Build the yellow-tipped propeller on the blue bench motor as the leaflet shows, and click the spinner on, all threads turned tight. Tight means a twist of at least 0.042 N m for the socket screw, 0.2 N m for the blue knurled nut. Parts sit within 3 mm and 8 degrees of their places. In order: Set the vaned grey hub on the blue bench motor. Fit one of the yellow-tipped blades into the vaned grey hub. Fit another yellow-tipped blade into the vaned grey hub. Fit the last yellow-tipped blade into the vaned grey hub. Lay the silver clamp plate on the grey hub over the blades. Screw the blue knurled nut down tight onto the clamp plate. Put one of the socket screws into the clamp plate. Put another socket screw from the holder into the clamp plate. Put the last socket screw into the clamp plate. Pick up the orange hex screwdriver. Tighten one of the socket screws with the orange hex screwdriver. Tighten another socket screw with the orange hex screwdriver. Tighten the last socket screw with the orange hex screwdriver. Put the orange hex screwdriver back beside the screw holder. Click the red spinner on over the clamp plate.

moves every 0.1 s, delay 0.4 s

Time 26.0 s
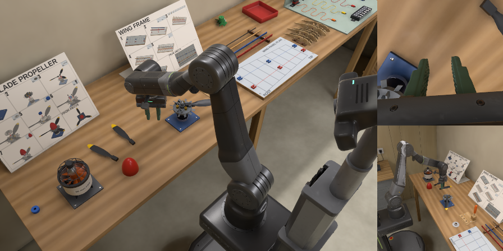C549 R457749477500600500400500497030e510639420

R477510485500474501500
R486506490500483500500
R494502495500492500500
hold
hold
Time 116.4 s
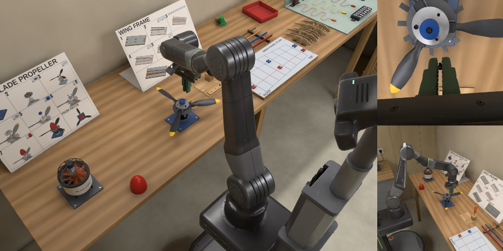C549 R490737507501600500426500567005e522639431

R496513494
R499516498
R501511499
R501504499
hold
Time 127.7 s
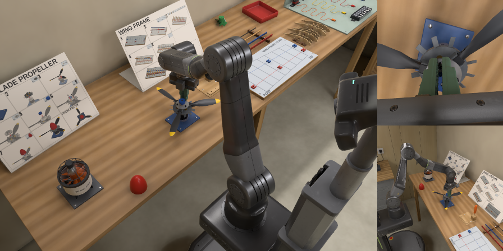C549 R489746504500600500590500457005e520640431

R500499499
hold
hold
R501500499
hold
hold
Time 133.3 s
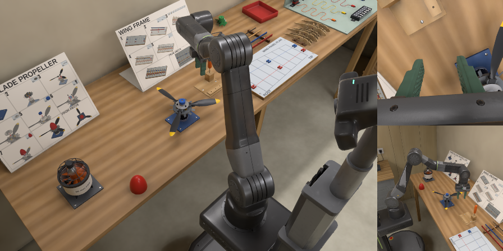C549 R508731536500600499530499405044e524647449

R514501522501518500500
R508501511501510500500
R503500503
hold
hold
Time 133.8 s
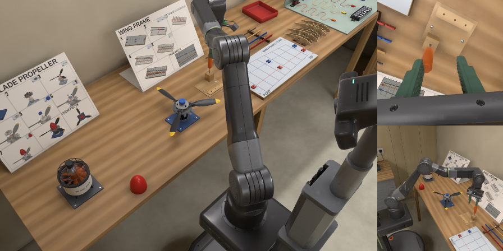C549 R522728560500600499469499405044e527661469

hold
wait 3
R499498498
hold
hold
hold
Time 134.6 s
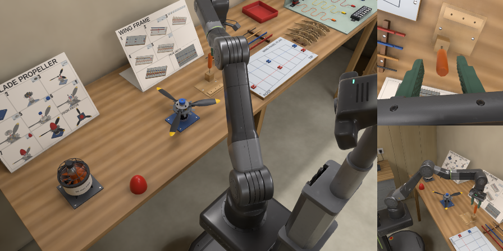C549 R524729564500600500461500408044e528664471

R494503501500496500500
R488507503499492499500
R487514503499491499500
R490520502500493500500
R495527500
R499531499500499500500
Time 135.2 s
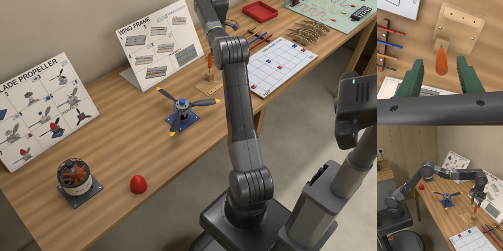C549 R523729564500600500463500407044e527664472

R501528498
R501522498
R500512498
hold
hold
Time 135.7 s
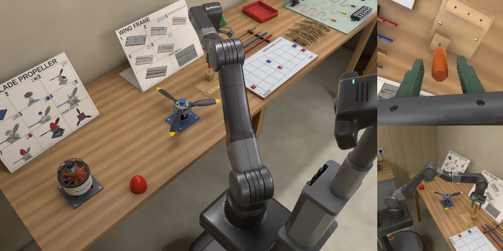C549 R518742565501600499472499404044e525668475

R500498499500500500460
R500499499500500500460
R500499498500500500460
hold
R500498499500500500466
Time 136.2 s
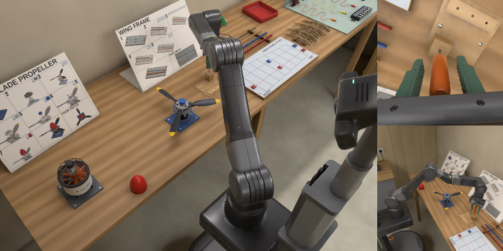C549 R519748565501600499472499404044e524669476

R500499499
hold
hold
hold
hold
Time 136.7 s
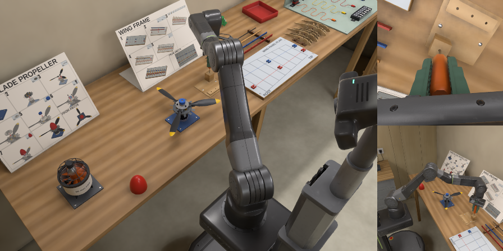C549 R519748565501600498472499404020e524669476

R500490499
R500481499
R500473499
R499471498
R498474496501497500500
R497479491501493500500
R493484479500483500500
R488487467500472500500
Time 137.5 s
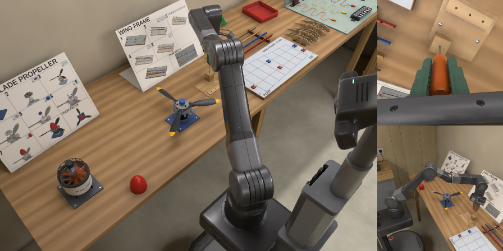C549 R519742565501600498472499404020e525668475

R481485454500460500500
R478483444500451500500
R476482439500446500500
R476482438500445500500
R476482439499445500500
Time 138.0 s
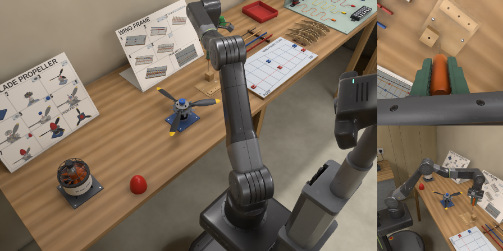C549 R516732560501600499491499400020e524660466

R476483439499445501500
R477483440499446501500
R478483442499448500500
R480488450499455500500
R484493460499464500500
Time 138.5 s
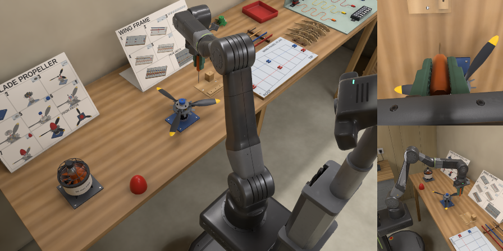C549 R503723526502600501581499441020e525642439

R490500473499475501500
R494507484499485501500
R497515493
R499518498500498500500
R500512499
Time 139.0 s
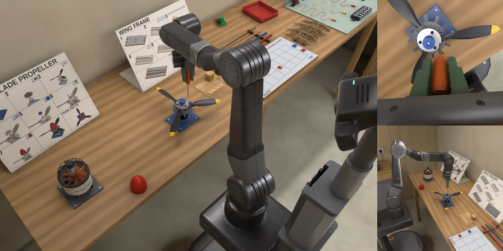C549 R493716500501600501598499519020e529634417

R501504499
hold
hold
hold
hold
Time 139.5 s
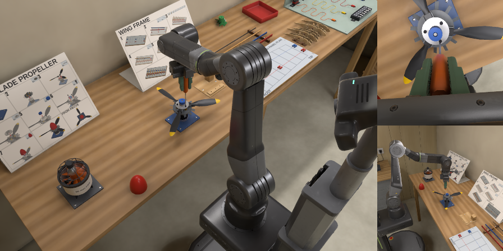C549 R491723495500600500593500538020e529634416

R500500500
hold
hold
R501499500
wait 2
R500504499
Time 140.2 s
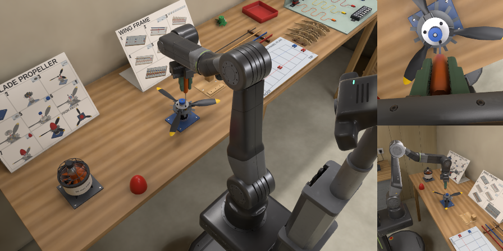C549 R491723495500600500593500538020e529634416

R500507500500504500500
R500506500500525500500
R501503500500547500500
R501502500500558500500
R501502500500560500500
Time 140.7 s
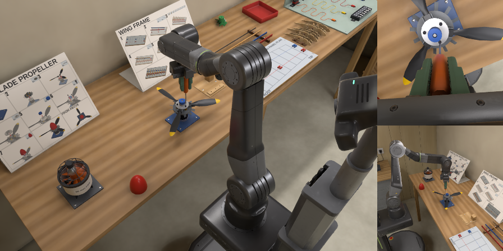C549 R491723495500600500593500538020e529634417

R501502499500561499500
R501502499501561499500
R501502499500561499500
R501502500500560500500
R501502500500560500500
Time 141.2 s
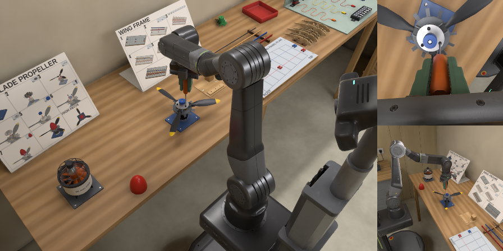C549 R491725495500600500596500471020e529634417

R501502499500561499500
R501502499500561499500
R501502499500561500500
R501502499500560500500
R501502499500560499500
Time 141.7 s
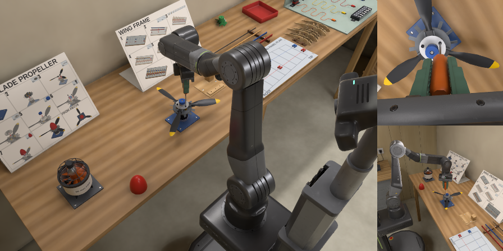C549 R491725495500600500505500400020e529634417

R500502499500561499500
R501502499500561500500
R501502500500560500500
R501502500500560500500
R500502500500561500500
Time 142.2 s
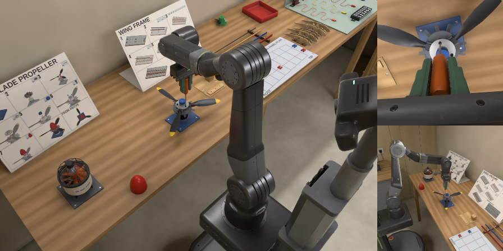C549 R491725495500600500419500442020e529634417

R500502499500561500500
R500502500500561500500
R501502500500561500500
R501502500500560500500
R501502500500560500500
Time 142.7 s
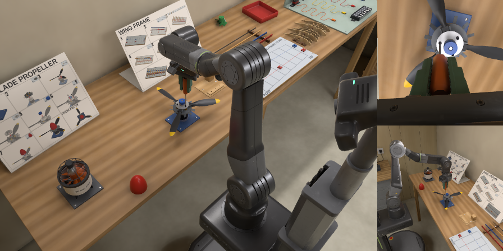C549 R491725495500600500418500557020e529634417

R500502500500561500500
R500501500500557499500
R500498499500536499500
R501495499501509500500
R501495499501478500500
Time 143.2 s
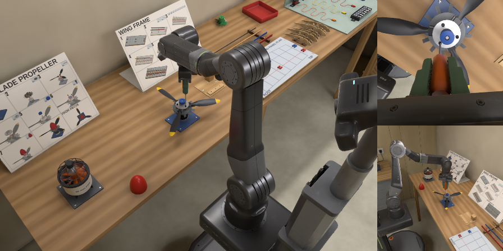C549 R491725495500600500514500599020e529634417

R500497499500453500500
R500499499500442500500
R500500499500441500500
R501500499500440500500
R501500499499440500500
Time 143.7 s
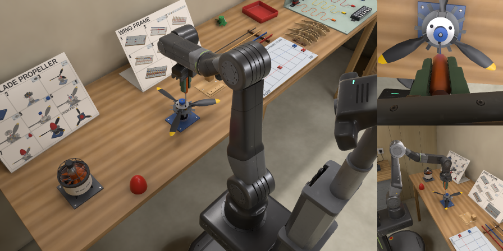C549 R491724495500600500551499586020e529634417

R501499499499440500500
R500499499500440500500
R500499499500440500500
R501499499500440500500
R501500500500440500500
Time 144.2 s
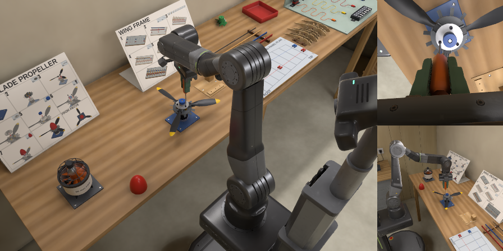C549 R491724495500600500457500590020e529634417

R501500499500440500500
R501500499500440500500
R500499499500440500500
R500499500500440500500
R500499500500440500500
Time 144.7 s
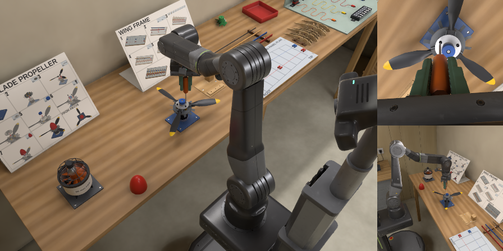C549 R491724495500600500400500502020e529634417

R501499499500440500500
R501499499500440500500
R501500499500440500500
R500500500500440500500
R500499500500440500500
